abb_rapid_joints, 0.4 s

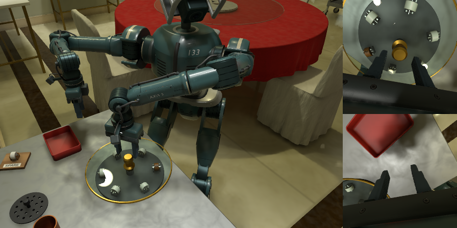R joints 97 78 -87 125 97 -97 111, 348 -320 882, 0 -1 -100, -89 -46 0, 44. L joints 110 -1 -113 75 117 -74 68, 466 -61 856, -1 -1 -100, 0 -100 1, 51. Torso joints 264. Base. Camera 1018 291 1491, -76 -27 -60, -33 94 0
T_ROB_R: MoveAbsJ [97.2,77.7,-87.2,125.5,96.6,-97.3,110.7], vmax, fine, tool0;
T_ROB_R: g_MoveTo 44.0;
T_ROB_L: MoveAbsJ [110.1,-1.2,-113.2,75.0,117.3,-73.9,68.1], vmax, fine, tool0;
T_ROB_L: g_MoveTo 50.7;
Set_torso [264.1];
Set_base [0.0,0.0,0.0];

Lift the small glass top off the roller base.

T_ROB_L: MoveAbsJ [106.9,-1.9,-116.5,75.4,115.4,-69.0,68.5], vmax, fine, tool0;
Set_base [-0.2,0.1,0.0];
